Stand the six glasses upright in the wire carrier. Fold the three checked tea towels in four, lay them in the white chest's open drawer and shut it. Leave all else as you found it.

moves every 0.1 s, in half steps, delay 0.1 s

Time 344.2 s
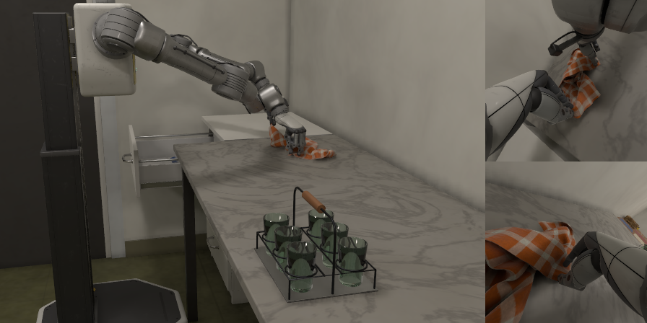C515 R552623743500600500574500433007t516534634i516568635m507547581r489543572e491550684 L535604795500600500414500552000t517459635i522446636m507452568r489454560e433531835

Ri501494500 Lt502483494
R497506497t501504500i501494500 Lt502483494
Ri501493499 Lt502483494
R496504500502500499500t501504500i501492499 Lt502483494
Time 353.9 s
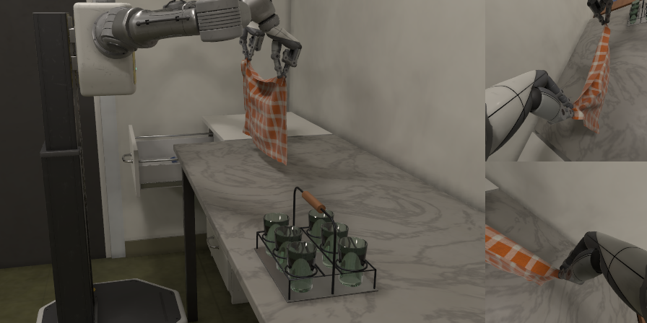C515 R533542666492600498597508525000t517541635i520555636m507549568r489547560e487500574 L509536759492600499413493548000t517459635i522446636m507452568r489454560e432497838

R510548498499500498500t502520493 L508550509499500498500t502483494e499526503
R519548503t502520493 L517550510t502483494
R526546504501500497500t502520493 L524546509501500497500t502483494
R531542506t502520493 L530542509t502483494
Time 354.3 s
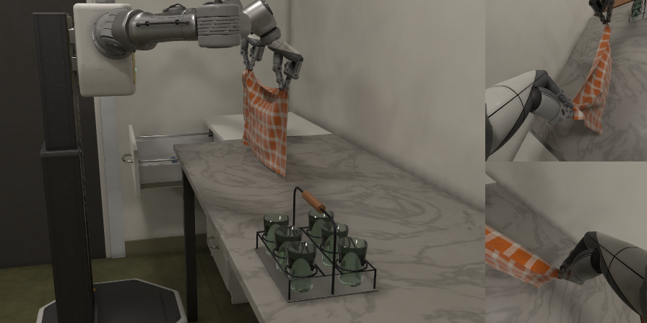C515 R536552665493600497597508525000t517541635i520555636m507549568r489547560e487504574 L511546761493600498412495548000t517459635i522446636m507452568r489454560e431502839

R536536508500500496500t502520493 L537538510500500496500t502483494
R539534509500500496500t502520493 L539534509500500496500t502483494
R540534511502500495500t502520493 L540534511t502483494
R539534509t502520493 L539534509500500496500t502483494
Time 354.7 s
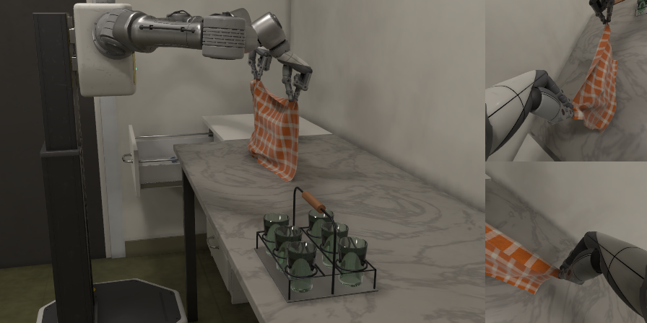C515 R544561667494600498597506525000t517541635i520555636m507549568r489547560e490511577 L519555763494600498412496548000t517459635i522446636m507452568r489454560e434509837

R539536509t502520493 L537536510t502483494
R537536510501500497500t502520493 L537538510t502483494
R534536509t502520493 L537538510501500497500t502483494
R534538509500500496500t502520493 L534538509t502483494
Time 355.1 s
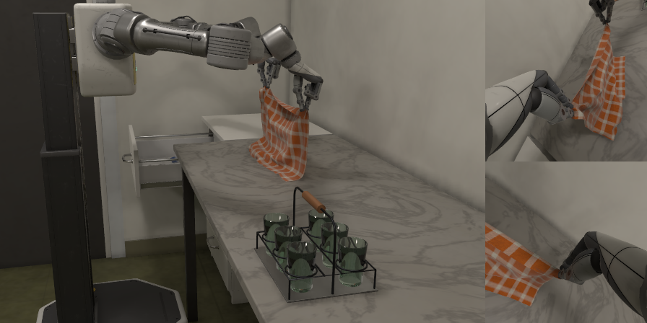C515 R552569670496600499597504525000t517541635i520555636m507549568r489547560e493517581 L528563766496600498412497548000t517459635i522446636m507452568r489454560e438514835

R534538509t502520493 L533540510501498497500t502483494
R534540509t502520493 L533542510t502483494
R534538509501500497500t502520493e513524525 L534540509500500496500t502483494
R534540507t502520493e514520527 L534540509t502483494
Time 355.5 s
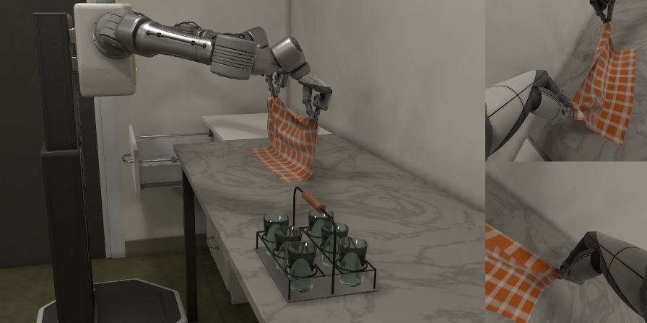C515 R560577672497600499597503525000t517541635i520555636m507549568r489547560e495523586 L535572768496600499412497547000t517459635i522446636m507452568r489454560e442520832

R534538507501500497500t502520493e511526526 L534540507501500497500t502483494
R533538510t502520493e510530528 L532540508t502483494
R533540510501500497500t502520493e511530530 L532542508501500497500t502483494
R534540509500500496500t502520493 L534540509t502483494
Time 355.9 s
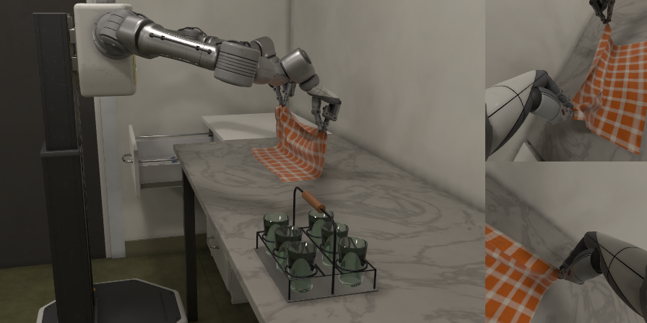C515 R568586674498600499597502525000t517541635i520555636m507549568r489547560e497528591 L543581770498600499412498548000t517459635i522446636m507452568r489454560e446525828

R534538507t502520493 L533538510501500497500t502483494
R529534507501500497500t502520493 L529534507t502483494
R525530507t502520493 L525532507501500497500t502483494
R519522505501500497500t502520493 L519524505t502483494
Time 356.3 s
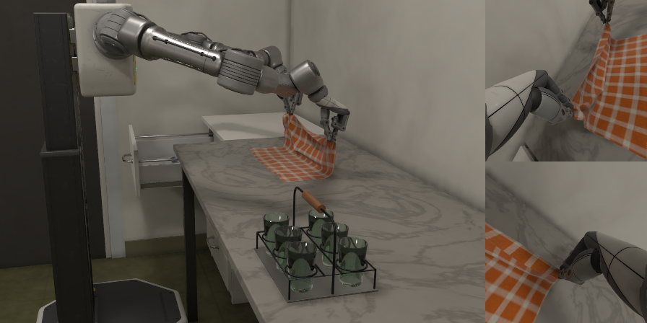C515 R576595675499600499597501525000t517541635i520555636m507549568r489547560e499533597 L551590772499600499412499548000t517459635i522446636m507452568r489454560e450529823

R512514503t502520493 L512516503501498497500t502483494
Rt502520493 Lt502483494
R498500501t502520493 L498500501t502483494
Rt502520493 Lt502483494
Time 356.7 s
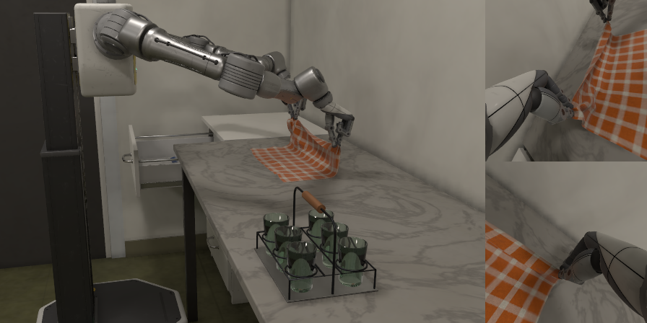C515 R579599676500600500597500525000t517541635i520555636m507549568r489547560e499536599 L554594772500600500412500547000t517459635i522446636m507452568r489454560e452532820

Rt502520493 Lt502483494
Rt502520493 Lt502483494
Rt502520493 Lt502483494
Rt502520493 Lt502483494
Rt502520493 Lt502483494
R490498498t502520493 L488500497t502483494
R478498494t502520493 L475504493501502497500t502483494e491500508
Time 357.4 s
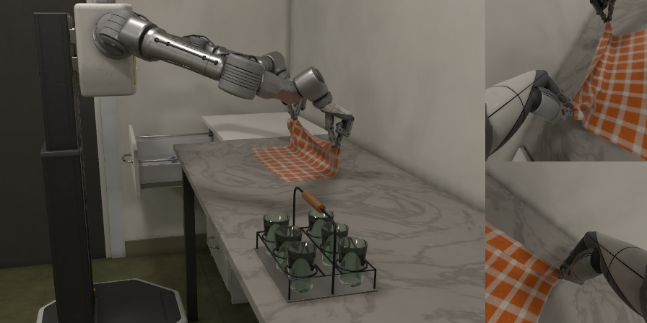C515 R579599676500600500597500525000t517541635i520555636m507549568r489547560e499536599 L554594772500600500412500547000t517459635i522446636m507452568r489454560e452532821

R465500489t502520493 L463508490t502483494
R455502487t502520493 L452508486500500496500t502483494
R452506486t502520493 L448514486500500496500t502483494
R452508486t502520493 L448516486t502483494
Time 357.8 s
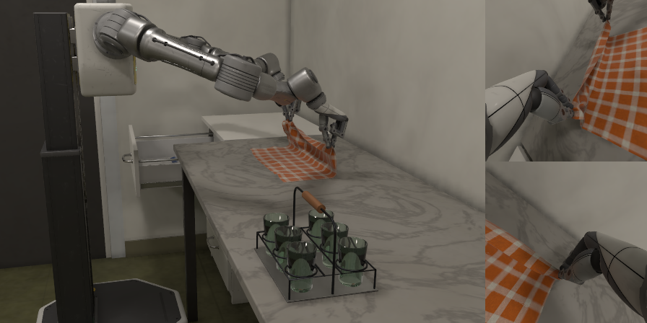C515 R573599674500600500597500525000t517541635i520555636m507549568r489547560e497536595 L548596770502600501412501548000t517459635i522446636m507452568r489454560e447533824

R452510486t502520493e485502476 L448518486501502497500t502483494
R452512486t502520493 L450520485500500496500t502483494
R455514487t502520493 L450524485500500496500t502483494
R455518487t502520493 L451524487t502483494
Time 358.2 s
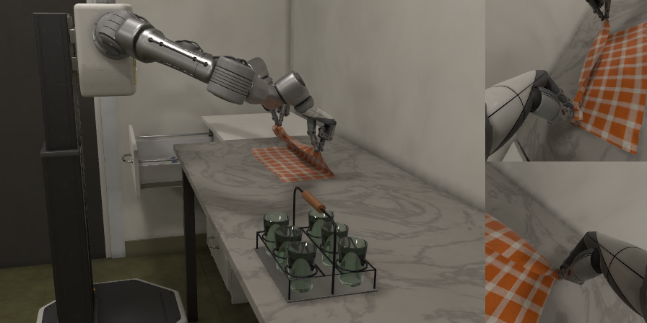C515 R564601672501600500597500525000t517541635i520555636m507549568r489547560e493537588 L538599768504600501412503548000t517459635i522446636m507452568r489454560e440539828

R457522486t502520493 L453528488501500497500t502483494
R458524488501500502500t502520493 L455530487500500496500t502483494
R460524489499500503500t502520493 L455532487500500496500t502483494
R461526491499500503500t502520493 L458534488500500496500t502483494
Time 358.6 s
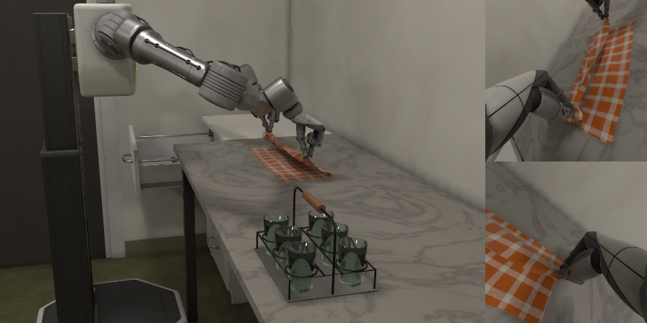C515 R555606669501600500597500525000t517541635i520555636m507549568r489547560e488540584 L529605765507600502412505548000t517459635i522446636m507452568r489454560e433545830

R466530491500500504500t502520493 L462534488500500496500t502483494
R470528491500500504500t502520493 L466532491500500496500t502483494
R477524493498500505500t502520493e497504499 L473526492t502483494
R482518495498500505500t502520493e501500502 L480520494501502497500t502483494
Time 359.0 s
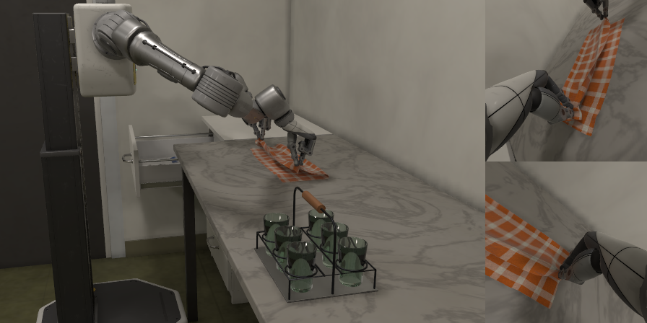C515 R548612667498600499597502525000t517541635i520555636m507549568r489547560e485544581 L521612762511599502412508548000t517459635i522446636m507452568r489454560e425553830

R490512498t502520493 L488512497t502483494
Rt502520493 L493506499t502483494
Rt502520493 Lt502483494
Rt502520493 Lt502483494
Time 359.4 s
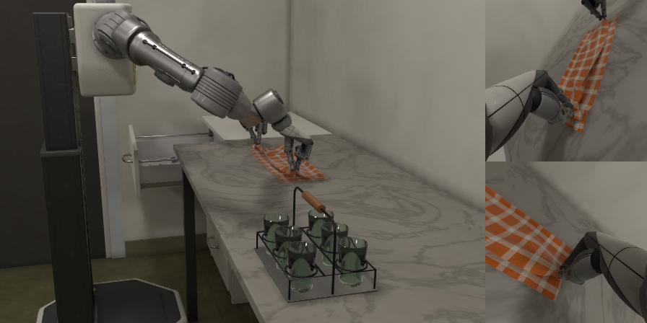C515 R545616666495600498597505525000t517541635i520555636m507549568r489547560e484544581 L517617761512599503413509549000t517459635i522446636m507452568r489454560e423556829

Rt502520493 Lt502483494
Rt502520493 Lt502483494
Rt502520493 Lt502483494
Rt502520493 Lt502483494
Rt502520493 Lt502483494
R497498499t502520493 L496498500501498497500t502483494
R495498498t502520493 L493498499502498490500t502483494
R493498499t502520493 L488500497505500482500t502483494
R490498498t502520493 L483502496507500475500t502483494
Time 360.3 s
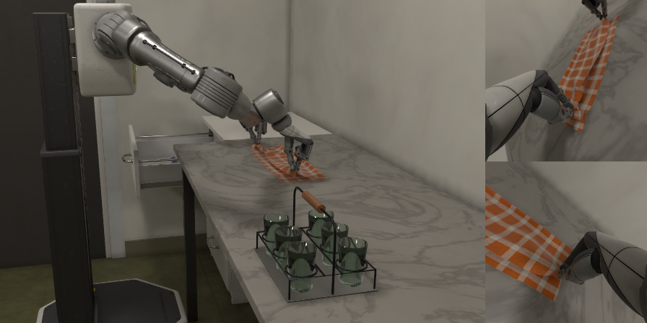C515 R545616665495600498597505525000t517541635i520555636m507549568r489547560e484544581 L517616761515599504413511548000t517459635i522446636m507452568r489454560e421558829

R488500498t502520493 L481504495508500468500t502483494e445554485
R488500497t502520493 L481504495507500466500t502483494
R490500498t502520493 L481504497508500468500t502483494
R492500497t502520493 L483504496507498471500t502483494
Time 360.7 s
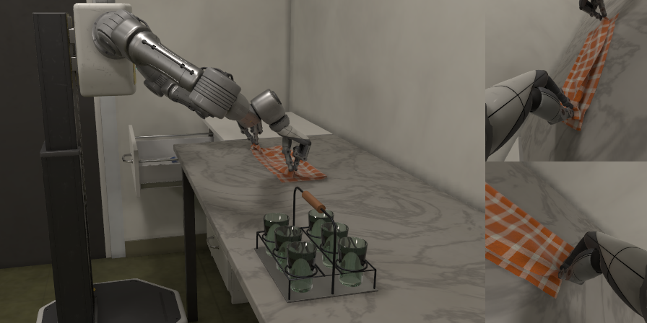C515 R543616665495600498597505525000t517541635i520555636m507549568r489547560e483544580 L515617760535593509417526549000t517459635i522446636m507452568r489454560e410568826

R492500497502500499500t502520493 L486504497508498473500t502483494
R493500499t502520493 L488504497506500478500t502483494
R493498499t502520493 L490502498504500483500t502483494
Rt502520493 Lt502483494
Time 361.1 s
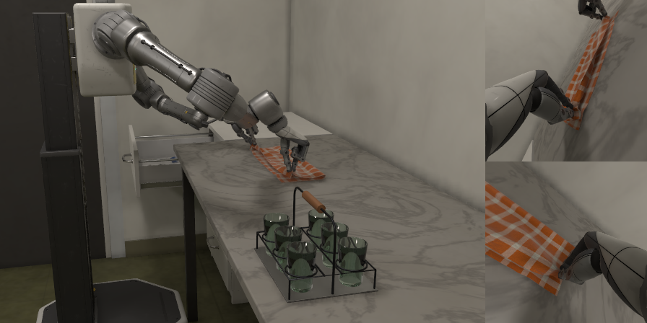C515 R542616664496600499597504525000t517541635i520555636m507549568r489547560e482544579 L512617760551585514423539550000t517459635i522446636m507452568r489454560e399579820

Rt502520493 Lt502483494
Rt502520493 L498500501t502483494
Rt502520493 Lt502483494
R498498501t502520493 Lt502483494
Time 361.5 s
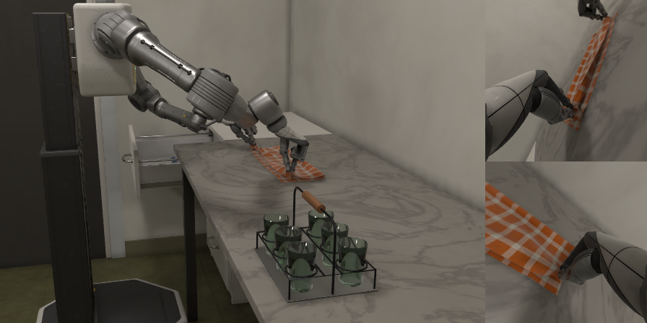C515 R541616664496600499597504525000t517541635i520555636m507549568r489547560e482544579 L512617760554583514424541550000t517459635i522446636m507452568r489454560e396581818

Rt502520493 Lt502483494
Rt502520493 Lt502483494
Rt502520493 L498498501t502483494
Rt501515495i500488495m500500502r500499501 Lt501488496i498511496m500500501r500500501
Rt500502498i498502499m500499506r500498505 Lt499502499i497496500m500501506r500502505
Rt498490499i497518501m500499509r500496508 Lt497515499i496478501m500501510r500503508
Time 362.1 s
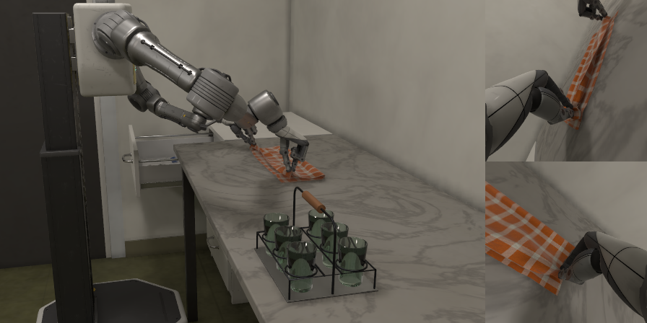C515 R541616664496600499597504525000t517541635i518556636m507548569r489546561e482544579 L512617760554583514424541550000t517459635i520446636m507452568r489454561e396581818

Rt498486499i499518500r500497508 Lt497518499i497475500m500499508r500501506
Rt498486500i499516500m500500503r500499506 Li497479499m500500507r500501506
Rt499493500i499506499m500500502 Lt499507500i499492499m500500502r500500504
Rt500498500i500501500m500500502 Lm500500502
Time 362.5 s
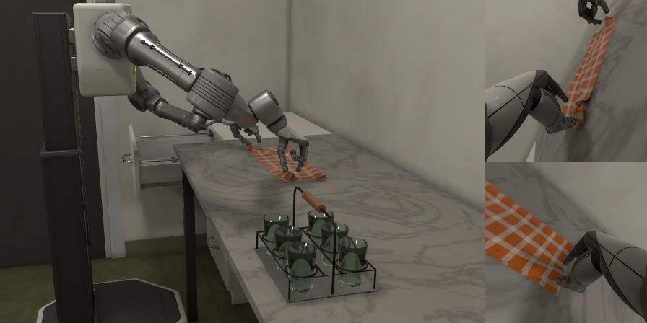C515 R541616664496600499597505525016t515528634i517574636m507548577r489543570e482544579 L512617760554583514424541550024t514477634i516421635m507452579r489456569e396581818

Ri500499500m500500502r500500501 Lm500500501
R498490501i500499500m500500502 L490486498499500503500
R498476501 L481470495498502510500
R498460501500498500500 L480456489497502519500
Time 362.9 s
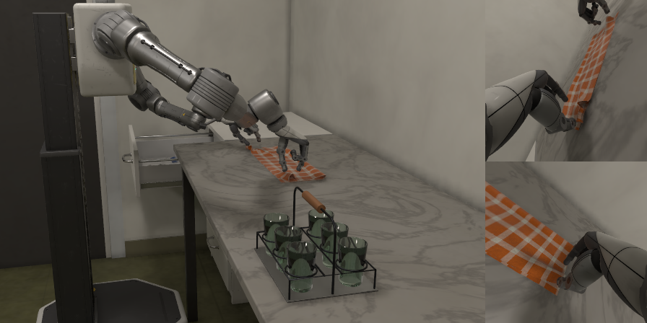C515 R541615664495600499597505525017t515527634i517574636m507547579r489543571e482544579 L511616759553584514423540550025t514478634i517421635m507453580r489456571e396580819

R501450502498496501500 L486448489494504527500
R505452502499490498500 L499450487493506534500
R508460503501482497500 L510458487494506535500
R512464502501478497500 L518462486494506535500
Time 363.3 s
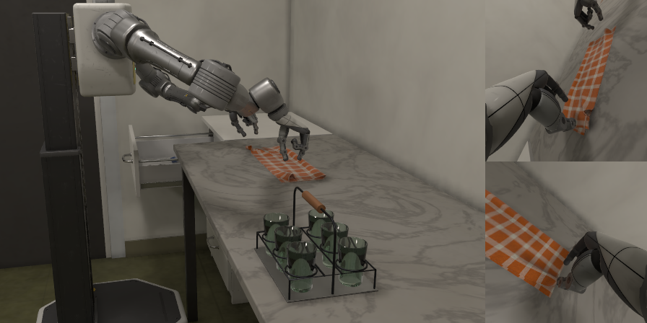C515 R542606665496600499595504530017t515527634i516574636m507547580r489543571e484539577 L509607757536593509418526551025t514478634i517421635m507453580r489456571e407567828

R511466504501476497500e508464492 L520462487494508535500
R511468504503478497500e507468495 L519464488493508534500
R508472503503480497500e505472496 L515468489494506531500
R505476502501484497500 L514472492495504524500
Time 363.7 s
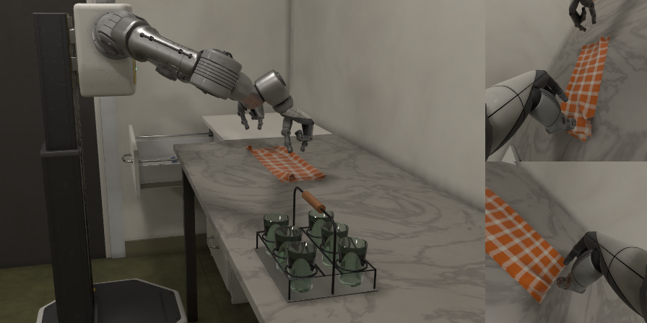C515 R545600666499600499589502545017t515527634i516574636m507547580r489543571e484532575 L512600754512599503417509555025t514478634i517421635m507453580r489456571e424551832

R503480503501486497500 L510478493495504519500
R503488503 L505486496497502512500
R500494500
hold
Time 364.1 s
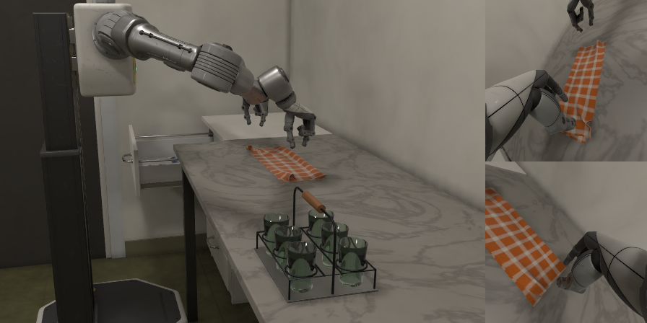C515 R546596666500600500585500552017t515527634i516574636m507547580r489543571e485528575 L514596752500600500417500556025t514478634i517421635m507453580r489456571e432541832

hold
L509502485500508500500e522490490
L521508469500518500500e539490479
L532514453500526500500
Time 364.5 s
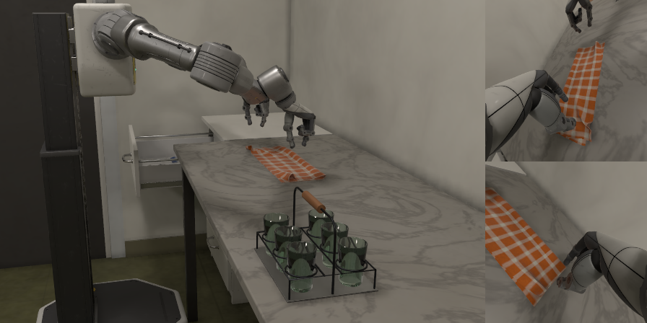C515 R546596666500600500585500552017t515527634i516574636m507547580r489543571e485528574 L515597750500600500420500560025t514478634i517421635m507453580r489456571e434540831

L537516445500530500500
L540516441499534498500
L540514441499534498500
L540516441500532500500
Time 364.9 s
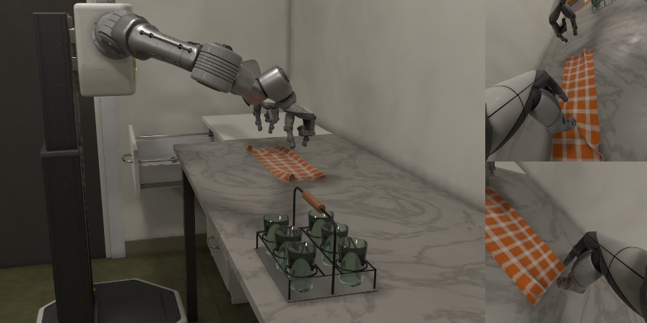C515 R546596666500600500585500552017t515527634i516574636m507547580r489543571e485528575 L524601739500600500436500576025t514478634i517421635m507453580r489456571e446539823

L540516441500532500500
L539524444499534498500
L539534448499532498500
L533544455499530498500
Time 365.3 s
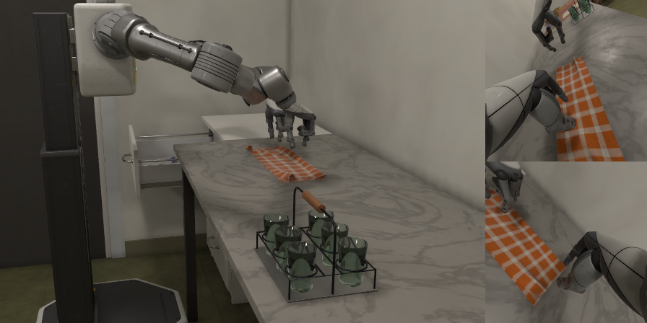C515 R546596666500600500585500552017t515527634i516574636m507547580r489543571e485528575 L533606727500600500456500590025t514478634i517421635m507453580r489456571e459537810

L527548462501526497500
L520544472501522497500
L515534480500516500500
L507518491500508500500
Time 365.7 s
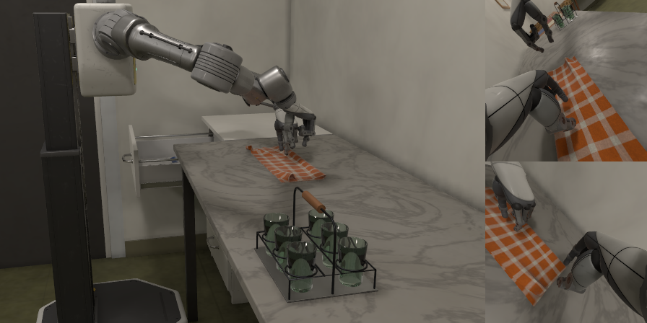C515 R546596666500600500585500552017t515527634i516574636m507547580r489543571e485528574 L539616719500600500473500596025t514478634i517421635m507453580r489456571e467541796

hold
hold
hold
hold
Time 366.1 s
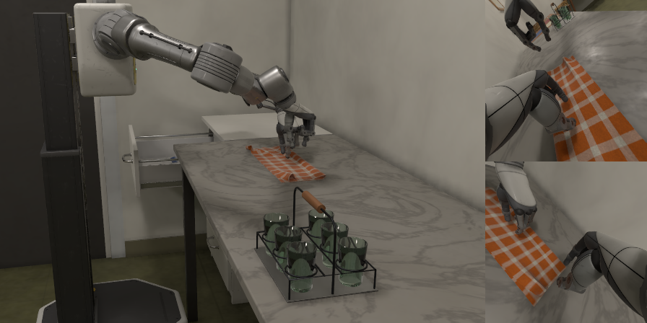C515 R546596666500600500585500552017t515527634i516574636m507547580r489543571e485528574 L540618718500600500475500597025t514478634i517421635m507453580r489456571e468543792

hold
L499498503
L499498503
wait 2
L496514500
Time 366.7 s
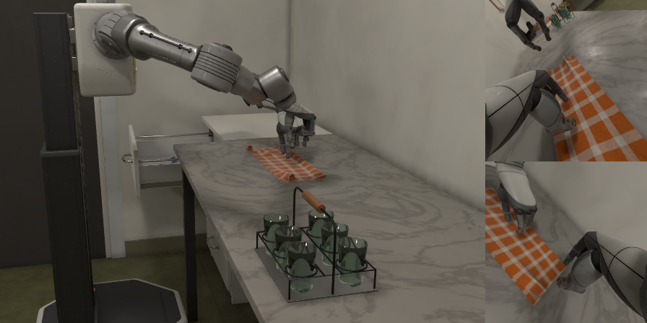C515 R546596666500600500585500552017t515527634i516574636m507547580r489543571e485528574 L540618718500600500475500597025t514478634i517421635m507453580r489456571e468543792

L496526500
L496520500499500498500
hold
L496498502
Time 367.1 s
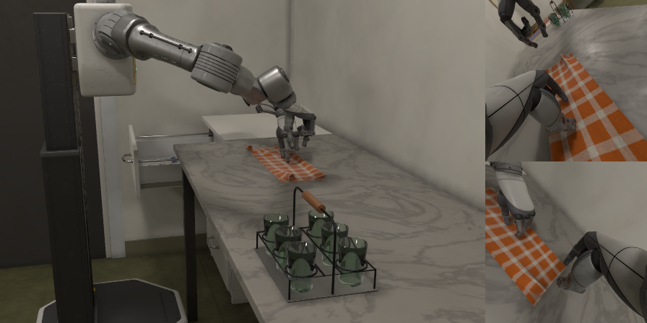C515 R546596666500600500585500552017t515527634i516574636m507547580r489543571e485528574 L540622718500600500475500597025t514478634i517421635m507453580r489456571e468545791

hold
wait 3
L496502502
L496504502
L498504501
